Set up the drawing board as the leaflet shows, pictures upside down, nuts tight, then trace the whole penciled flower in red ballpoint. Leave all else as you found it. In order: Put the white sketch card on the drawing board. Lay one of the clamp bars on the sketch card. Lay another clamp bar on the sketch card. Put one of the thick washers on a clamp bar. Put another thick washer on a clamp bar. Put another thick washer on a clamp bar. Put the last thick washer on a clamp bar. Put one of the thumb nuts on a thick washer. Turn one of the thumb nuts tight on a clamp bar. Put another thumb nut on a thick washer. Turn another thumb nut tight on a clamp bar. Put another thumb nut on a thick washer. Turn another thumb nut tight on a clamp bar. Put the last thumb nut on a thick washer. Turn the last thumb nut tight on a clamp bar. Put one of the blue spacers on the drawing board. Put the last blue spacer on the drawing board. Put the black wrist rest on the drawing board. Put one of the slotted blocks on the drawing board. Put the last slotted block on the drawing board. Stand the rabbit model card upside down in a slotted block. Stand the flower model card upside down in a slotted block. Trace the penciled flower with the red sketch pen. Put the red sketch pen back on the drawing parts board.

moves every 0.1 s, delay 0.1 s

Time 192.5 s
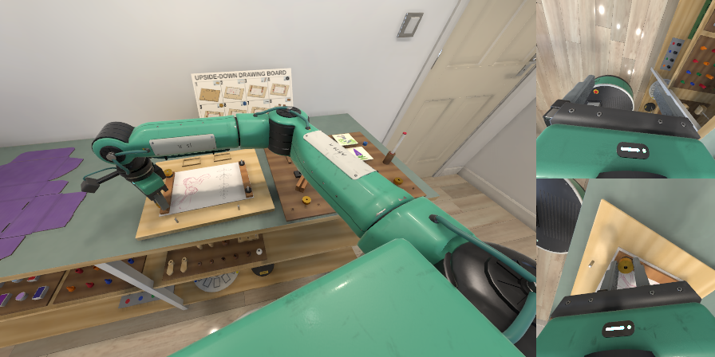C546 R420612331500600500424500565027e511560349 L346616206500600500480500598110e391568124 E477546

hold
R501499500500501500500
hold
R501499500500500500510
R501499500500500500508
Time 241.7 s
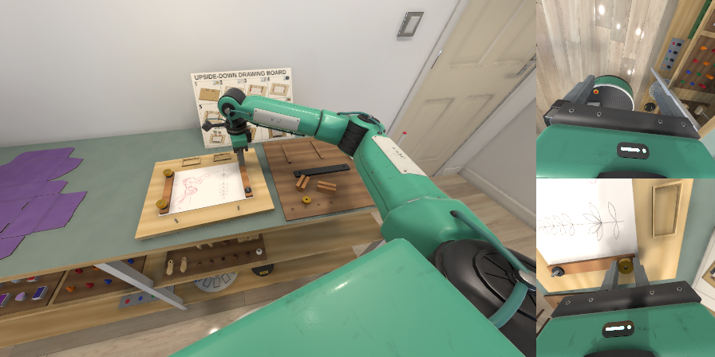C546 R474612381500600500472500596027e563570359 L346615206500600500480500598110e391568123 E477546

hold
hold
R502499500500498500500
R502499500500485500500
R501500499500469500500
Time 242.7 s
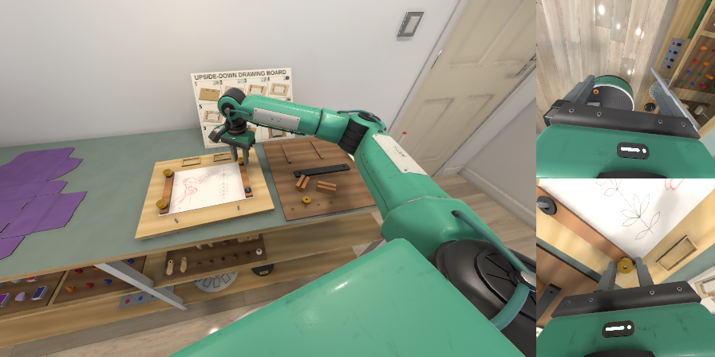C546 R474612381500600500406500534036e563569359 L346615206501600500480500598110e391568123 E477546

R501499499500440500500
R501500499500441500500
R501499500500441501500
R501499500500441501500
R501499499500441500500
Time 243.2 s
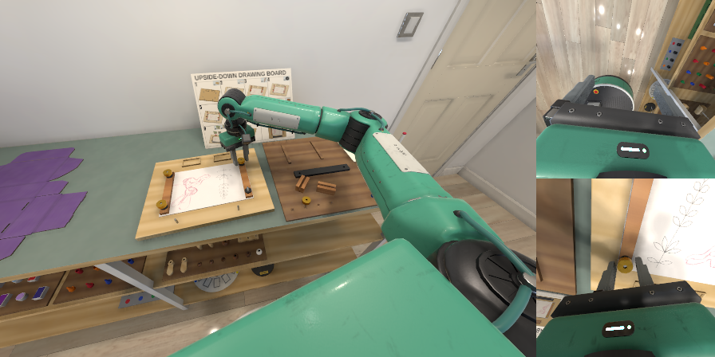C546 R474612381500600500427500432036e563567359 L346616206500600500480500598110e391568123 E477546

R501499499500441500500
R501499500500441500500
R502499500500441501500
R501499499500441501500
R501499499500441500500
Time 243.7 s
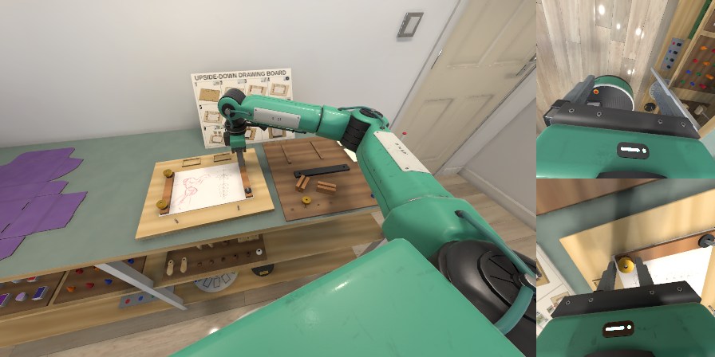C546 R474612381500600501526501404036e563566359 L346616206501600500480500598110e391568123 E477546

R501499500500441500500
R501499500500441500500
R501499500500440500500
R501499499500441500500
R501499499500441500500
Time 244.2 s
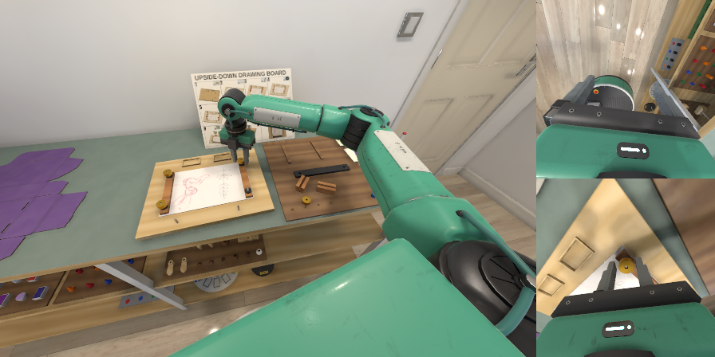C546 R473612381500600501598500479036e563565359 L346616206500600500480500598110e391568123 E477546

R502499499500440500500
R502499500500442500500
R501500500500450500500
R501500500500460500464
R501499499500476500500
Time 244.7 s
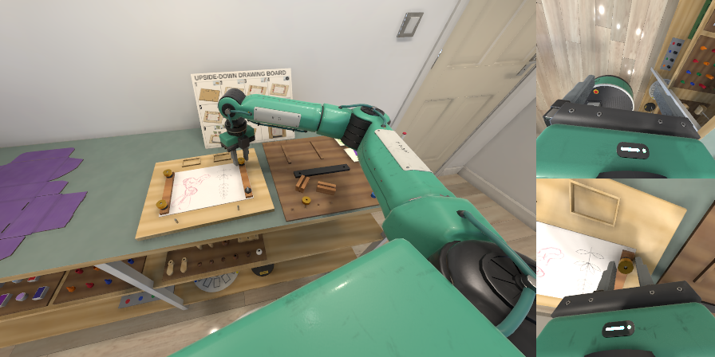C546 R474612381500600501570500571036e564565359 L346616206500600500480500598110e391568123 E477546

hold
hold
R501499499500503500500
R501499499500516500500
R501499499500531500500
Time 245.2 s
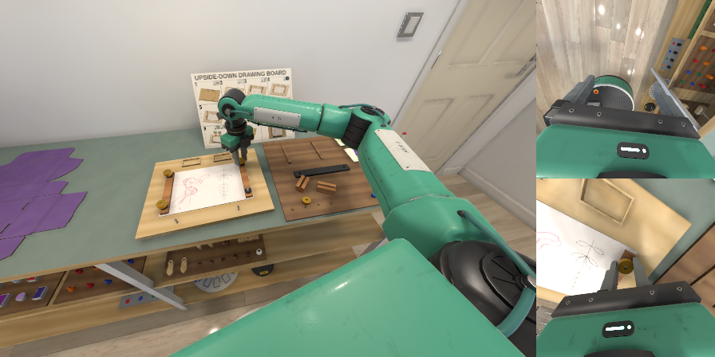C546 R474612381500600501561500579027e564565359 L346616206500600500480500598110e391568123 E477546

R501499499500546500500e500499500
R501499499500555500500
R501499499500558500500
R501499499500559500500
R501499499500559500500
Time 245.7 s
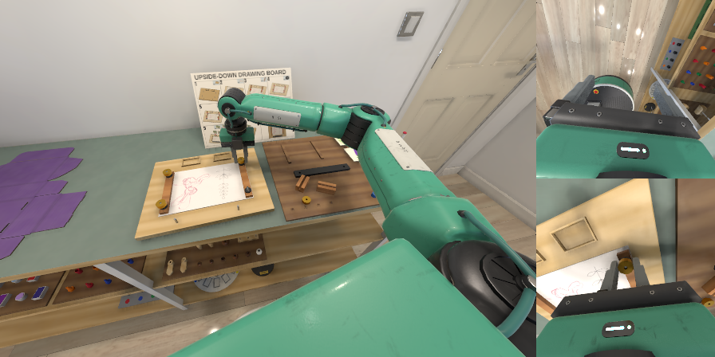C546 R474612381500600501600500509027e563564359 L346615206500600500480500598110e391568123 E477546

R500499499500560500500
R500499499500560500500
R500499499500559500500
R500499499500559500500
R500499500500559500500
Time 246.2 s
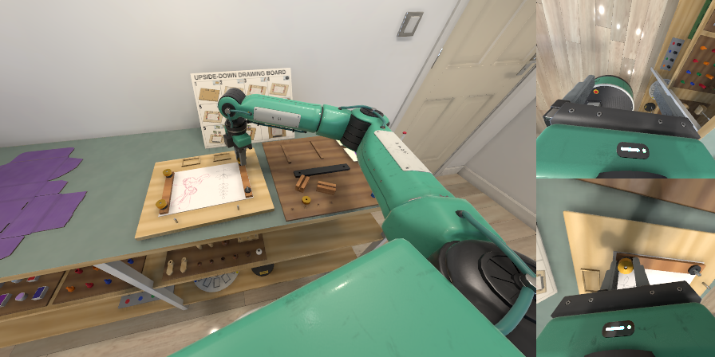C546 R474612381500600500554500416027e563566359 L346615206500600500480500598110e390568123 E477546

R500499500500559500500e499500500
R500499500501560500500
R500499500501559500500
R500499500501559501500
R500499500501559501500
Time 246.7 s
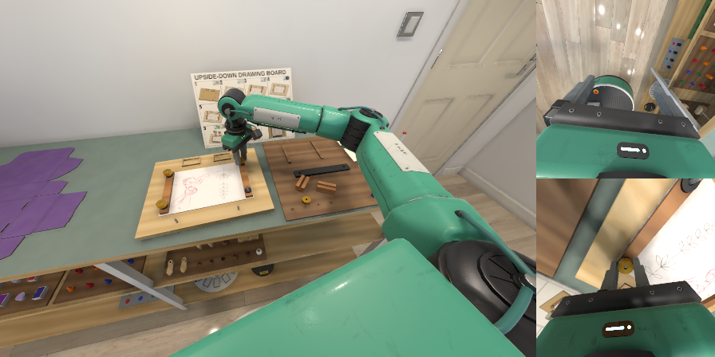C546 R474612381500600500441500419027e563566359 L346615206500600500480500598110e390568123 E477546

R500499500501559500500
R500499501500559500500
R500499501500560500500
R500499501501560500500
R500499501501560500500
